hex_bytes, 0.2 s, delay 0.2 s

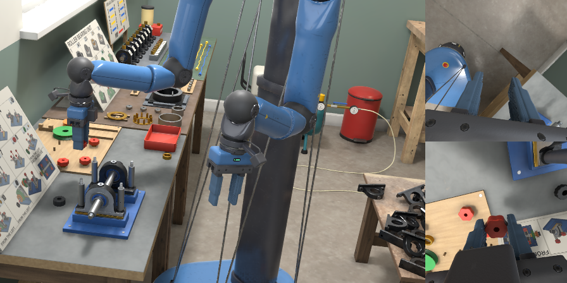R -324 719 1509, 0 100 1, -13 1 -99, 34. L 85 653 1132, -8 99 -11, -90 -12 -42, 40. Base. Camera 832, 4 41 91, 100 -9 0

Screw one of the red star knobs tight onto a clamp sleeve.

89FA4B71F7FD802429FFF80080080080080080091E800800800
